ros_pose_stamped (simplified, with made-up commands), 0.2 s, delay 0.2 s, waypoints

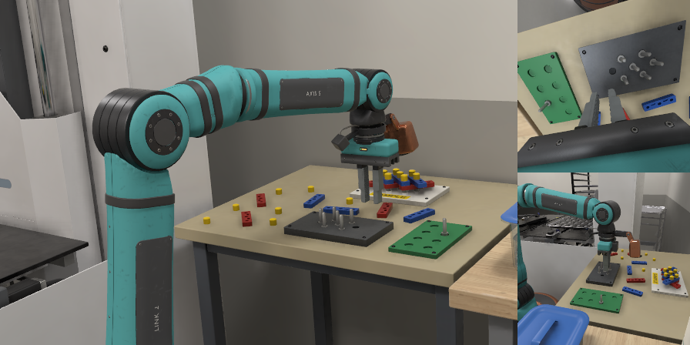R 680 25 77, 0 0 -100, -21 98 0, 18. Camera -495 -1001 549, 63 74 -25, 75 -66 -8
pose: {position: {x: 0.6800, y: 0.0255, z: 0.0770}, orientation: {x: 0.105, y: -0.994, z: 0.000, w: 0.002}}
gripper: {position: 0.0181}

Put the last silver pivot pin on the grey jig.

pose: {position: {x: 0.7176, y: -0.0832, z: 0.0767}, orientation: {x: 0.103, y: -0.995, z: -0.002, w: 0.002}}
